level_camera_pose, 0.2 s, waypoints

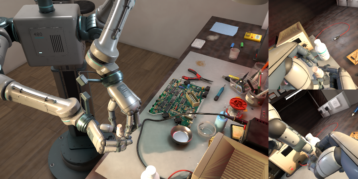R -20 582 441, 97 22 4, 4 0 -100, 2, tips 15 39 120, 23 59 122, 8 52 121, -8 29 64, -18 31 57. L -37 528 444, -13 98 -18, -82 0 57, 38, tips 15 -20 122, 24 -74 123, 6 -73 123, -9 -30 74, -17 -31 64. Camera 694, 0 65 76, 100 0 0
R495646360597522504504500400002t500500500i500500500m500500500r500500500l500500500 L491632361487598482418500557038t500500500i500500500m500500500r500500500l500500500

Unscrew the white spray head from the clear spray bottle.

R495646360597522504504500400000t502518493i499491498m497493497r500500499l501500500 L491632361487598482418500557035t500497500i500501499r500499503l500500505
